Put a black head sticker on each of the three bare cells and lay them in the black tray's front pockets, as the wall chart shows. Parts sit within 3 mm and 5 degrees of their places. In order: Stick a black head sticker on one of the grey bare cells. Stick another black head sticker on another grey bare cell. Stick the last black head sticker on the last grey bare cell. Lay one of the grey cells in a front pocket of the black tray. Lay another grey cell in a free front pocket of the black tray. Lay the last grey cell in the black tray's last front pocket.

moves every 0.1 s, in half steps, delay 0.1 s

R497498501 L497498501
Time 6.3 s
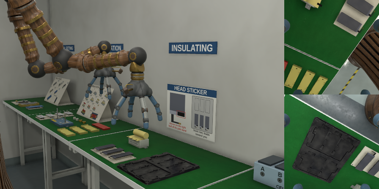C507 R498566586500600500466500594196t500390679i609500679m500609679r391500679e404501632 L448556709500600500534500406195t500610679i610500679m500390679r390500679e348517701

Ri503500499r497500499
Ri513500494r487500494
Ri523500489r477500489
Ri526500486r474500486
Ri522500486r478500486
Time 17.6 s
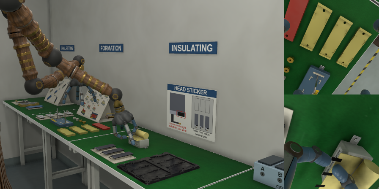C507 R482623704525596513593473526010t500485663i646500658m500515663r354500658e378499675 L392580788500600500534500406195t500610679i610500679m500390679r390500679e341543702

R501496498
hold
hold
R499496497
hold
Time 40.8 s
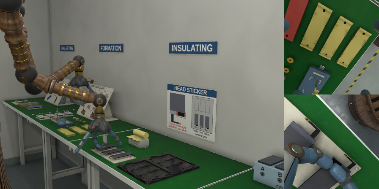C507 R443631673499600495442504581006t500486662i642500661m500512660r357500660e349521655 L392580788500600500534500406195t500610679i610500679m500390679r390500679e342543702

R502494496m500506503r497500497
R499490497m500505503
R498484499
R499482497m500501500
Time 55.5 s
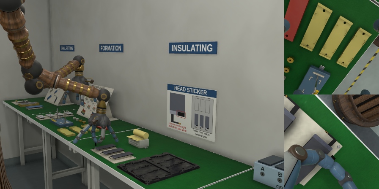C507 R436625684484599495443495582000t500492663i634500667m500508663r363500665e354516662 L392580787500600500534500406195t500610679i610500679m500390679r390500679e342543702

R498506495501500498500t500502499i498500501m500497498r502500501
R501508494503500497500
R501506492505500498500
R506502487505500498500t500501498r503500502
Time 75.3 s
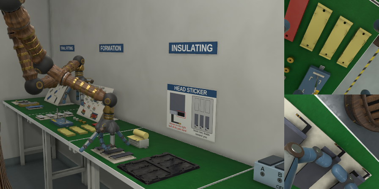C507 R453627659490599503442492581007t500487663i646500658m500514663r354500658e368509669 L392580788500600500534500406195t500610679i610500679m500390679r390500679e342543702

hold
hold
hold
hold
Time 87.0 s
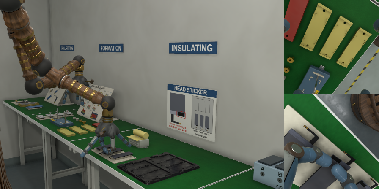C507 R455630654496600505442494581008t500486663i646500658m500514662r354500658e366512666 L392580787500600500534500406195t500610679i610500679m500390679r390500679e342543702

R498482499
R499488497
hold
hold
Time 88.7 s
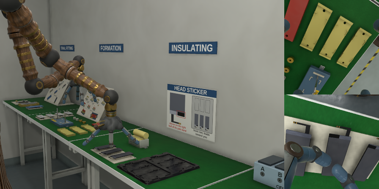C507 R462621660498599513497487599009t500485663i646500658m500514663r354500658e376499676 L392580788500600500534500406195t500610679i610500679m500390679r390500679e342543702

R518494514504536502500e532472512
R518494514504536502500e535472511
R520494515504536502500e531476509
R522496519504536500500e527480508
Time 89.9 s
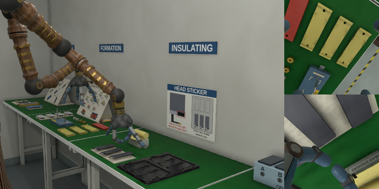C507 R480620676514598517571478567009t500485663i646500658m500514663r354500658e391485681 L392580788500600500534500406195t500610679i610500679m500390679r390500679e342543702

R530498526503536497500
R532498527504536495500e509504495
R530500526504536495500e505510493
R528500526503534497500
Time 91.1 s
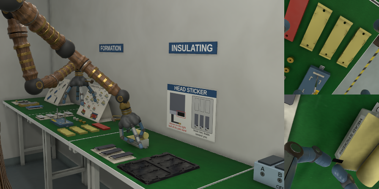C507 R493623688525596512593473526009t500485663i646500658m500514663r354500658e396487677 L392580787500600500534500406195t500610679i610500679m500390679r390500679e341543702

hold
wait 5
R501496498
R503496499
R503496499
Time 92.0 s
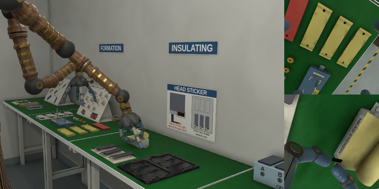C507 R493623688525596512592473527009t500485663i646500658m500514663r354500658e396487677 L392580788500600500534500406195t500610679i610500679m500390679r390500679e341543702

hold
R501496498
hold
R498496499
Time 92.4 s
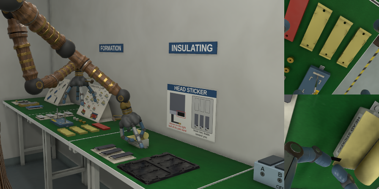C507 R494622688525596512592473527010t500485663i646500658m500514663r354500658e396487677 L392580788500600500534500406195t500610679i610500679m500390679r390500679e341543702

hold
R499496497
R499496497
R499496497
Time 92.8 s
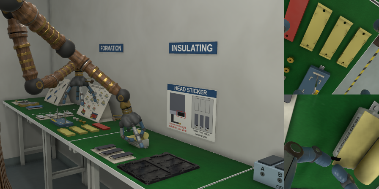C507 R494622688525596512592473527010t500485663i646500658m500514663r354500658e396487678 L392580788500600500534500406195t500610679i610500679m500390679r390500679e341543702

R499496497t500503500m500498500
R499494497t500505500m500495500
R499492497501500503500t500505500
R501490498503498508500t500505500m500495500
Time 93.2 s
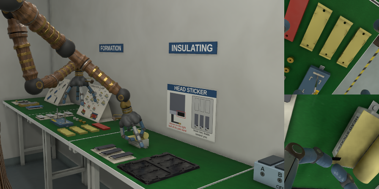C507 R494621688524596512593473527002t500490663i646500658m500511663r354500658e396486678 L392580788500600500534500406195t500610679i610500679m500390679r390500679e341543702

R501488498503498512500t500505500m500495500
R503488497504498519500t500501499i499500500m500498499r501500501
R505486498506498527500t500503498i496500503m500495497r504500504
R505484498503498528500i495500505r506500505
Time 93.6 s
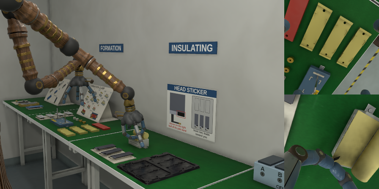C507 R494619689511598516595485527000t500492663i644500659m500508663r355500659e405484675 L392580788500600500534500406195t500610679i610500679m500390679r390500679e341543702

R503484497500498524500i493500506r506500505
R494484493500492515500i493500506r505500504
R487486485499484506500i493500505r505500504e515492496
R479492478500474500500
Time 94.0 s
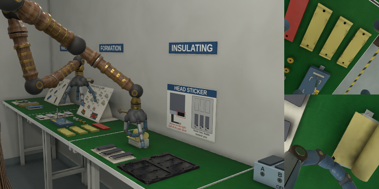C507 R493616687498599515594497534000t500492663i636500665m500508663r362500664e412482673 L393580787500600500534500406195t500610679i610500679m500390679r390500679e341543702

R474498469500468500500i497500502r503500502
R471504463500466500500t500502498i497500502m500497498r502500501
R471504461500464500500
R471506461499464502500r503500502e497508497
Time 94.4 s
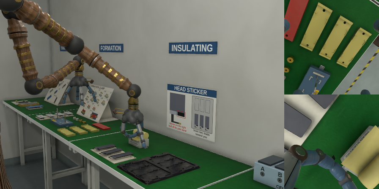C507 R487617681495599515582496557000t500492663i632500668m500508663r365500667e408483674 L392580788500600500534500406195t500610679i610500679m500390679r390500679e341543702

R473504462499464502500r503500502
R473504462500464500500
R471504461500464500500t500501499m500498498
R471504463499464502500
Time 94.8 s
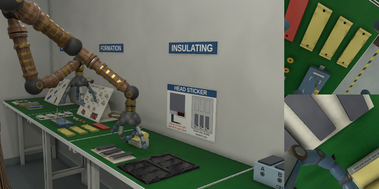C507 R482618672491599512564496577000t500492663i632500669m500508663r368500668e405485675 L392580788500600500534500406195t500610679i610500679m500390679r390500679e341543702

R471504463499464502500e493512497
R471506461500464500500t500501498e490512498
R472504464500464500500e490514498
R472506464500464500500
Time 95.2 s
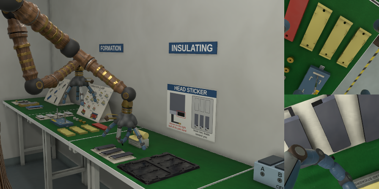C507 R476619665488599509540496592000t500492662i632500669m500508662r368500668e402487675 L392580788500600500534500406195t500610679i610500679m500390679r390500679e342543702

R475504467500464500500
R479504473499464502500
R484504477499464502500
R487504481502464501500
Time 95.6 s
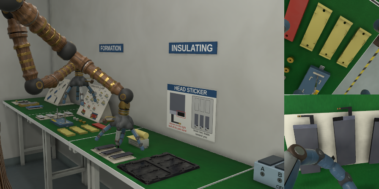C507 R471620659485599505513497599000t500492662i632500669m500508662r368500668e398491674 L392580788500600500534500406195t500610679i610500679m500390679r390500679e342543702

R486504483502464501500e492514494
R486504483500464500500e491512496
R486504483500464500500e489514495
R487504481502464501500
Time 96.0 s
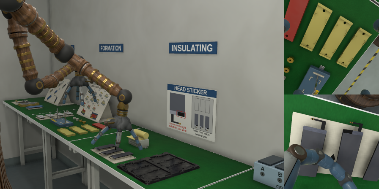C507 R468622655484599502485496599000t500492662i632500669m500508662r368500668e394494674 L392580788500600500534500406195t500610679i610500679m500390679r390500679e342543702

R487504481502464501500
R487504481500464500500
R486504483500466500500
R486504483500466500500e485514495
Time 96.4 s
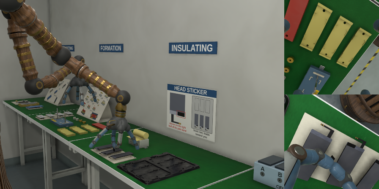C507 R465623652484599498459495591000t500492662i632500669m500508662r368500668e390499672 L392580787500600500534500406195t500610679i610500679m500390679r390500679e342543702

R487502485503470499500
R493502490503482499500
R496500494500494500500
hold
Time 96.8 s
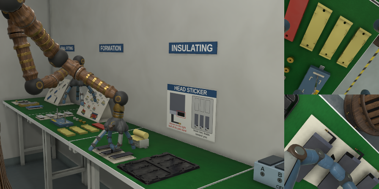C507 R464623650484599496446495584000t500492662i632500669m500508662r368500668e387500672 L392580788500600500534500406195t500610679i610500679m500390679r390500679e342543702

hold
hold
hold
hold
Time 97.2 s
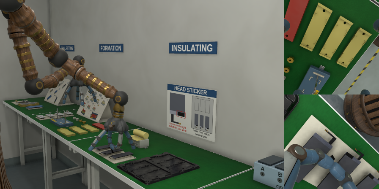C507 R464623650484599496446495584000t500492662i632500669m500508662r368500668e387500672 L392580788500600500534500406195t500610679i610500679m500390679r390500679e342543702

hold
R498504495500496500500
R496510494500494500500
R497506497500494500500
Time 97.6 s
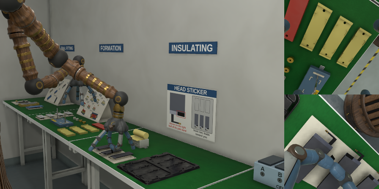C507 R464624649484599495444495583000t500492662i632500669m500508662r368500668e387501671 L392580788500600500534500406195t500610679i610500679m500390679r390500679e342543702

R498500499
hold
hold
hold
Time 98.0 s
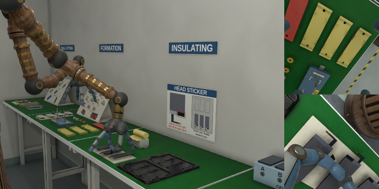C507 R464625649484599495443495582000t500492662i632500669m500508662r368500668e387501671 L392580788500600500534500406195t500610679i610500679m500390679r390500679e342543702

hold
hold
hold
hold
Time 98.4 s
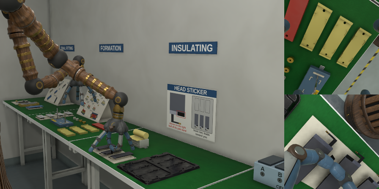C507 R464625649484599495443495582000t500492662i632500669m500508662r368500668e387501671 L392580787500600500534500406195t500610679i610500679m500390679r390500679e342543702

hold
R499504497
R499510497503500499500
R501510494503500497500
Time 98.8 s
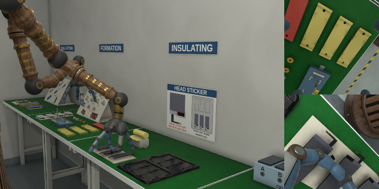C507 R464626649485599496443495582000t500492662i632500669m500508662r368500668e387502671 L392580788500600500534500406195t500610679i610500679m500390679r390500679e342543702

R501506492504500495500
R504502486505500498500
R507500484507502499500
R510500478506502496500
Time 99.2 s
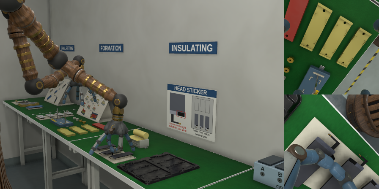C507 R465627647486599500443493582000t500492662i632500669m500508662r368500668e388503670 L392580788500600500534500406195t500610679i610500679m500390679r390500679e342543702

R507498475506500496500e511500494
R502498475506500496500t500500499i504500498m500500499r497500498e508498497
R499500482504500495500t500496500i510500493m500504500r490500493
R499500488502500496500t500494501i513500490m500506501r487500490
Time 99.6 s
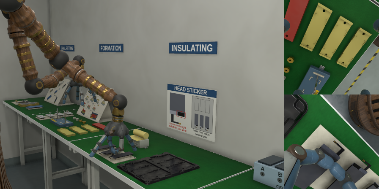C507 R466627643489599503443491582000t500491662i636500666m500509662r365500666e389503669 L392580787500600500534500406195t500610679i610500679m500390679r390500679e342543702

Ri508500494m500506501r489500491
Ri505500495
Ri503500497m500501500r496500496
hold
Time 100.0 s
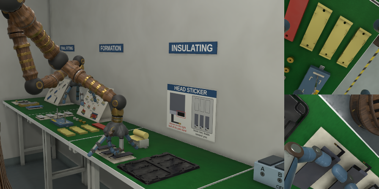C507 R466627643490599503443491582009t500486663i644500659m500514663r357500660e388503669 L392580788500600500534500406195t500610679i610500679m500390679r390500679e342543702

Rt500501500
Rm500499500r496500496
R498500499
hold
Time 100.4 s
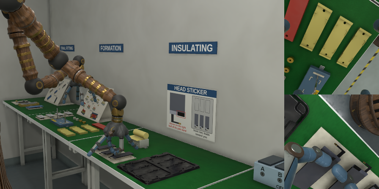C507 R466627643490599503443491582008t500486663i646500657m500514663r357500660e388503669 L392580787500600500534500406195t500610679i610500679m500390679r390500679e342543702

hold
hold
hold
hold
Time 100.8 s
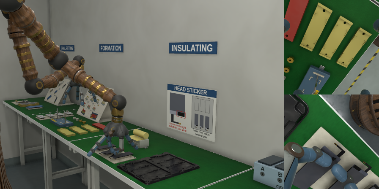C507 R466627643490599503443492582007t500487663i646500657m500514663r357500660e388503669 L392580788500600500534500406195t500610679i610500679m500390679r390500679e342543702

hold
hold
hold
hold
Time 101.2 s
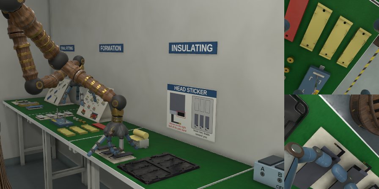C507 R466627643490599503443492582007t500487663i646500657m500514663r357500660e388503669 L392580788500600500534500406195t500610679i610500679m500390679r390500679e342543702

hold
hold
hold
hold
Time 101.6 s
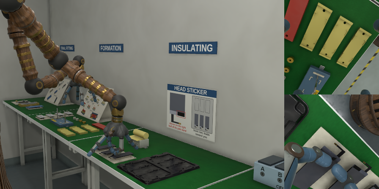C507 R466627643490599503443491582007t500487663i646500657m500514663r357500660e388503669 L392580788500600500534500406195t500610679i610500679m500390679r390500679e342543702

R500504491501500498500
R501508483503500497500
R502508481504500495500
R505506483
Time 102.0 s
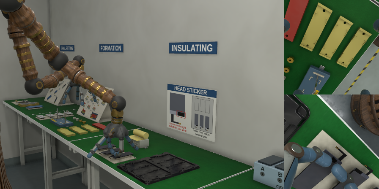C507 R467628641492600505443491582007t500487663i646500657m500514663r357500660e388505668 L392580788500600500534500406195t500610679i610500679m500390679r390500679e342543702

R506504485502500496500
R508504488500500496500
R506504492499500493500
R506504496499500493500
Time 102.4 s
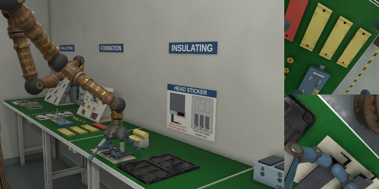C507 R469630639495600505442493581007t500487663i646500657m500514663r357500660e388506667 L392580787500600500534500406195t500610679i610500679m500390679r390500679e342543702

hold
hold
hold
hold
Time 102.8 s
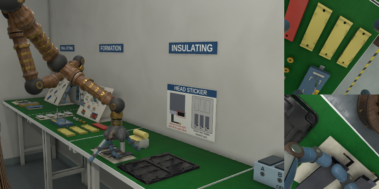C507 R469630639497600505442494582007t500487663i646500657m500514663r357500660e387506667 L392580788500600500534500406195t500610679i610500679m500390679r390500679e342543702

hold
R499498497
hold
hold
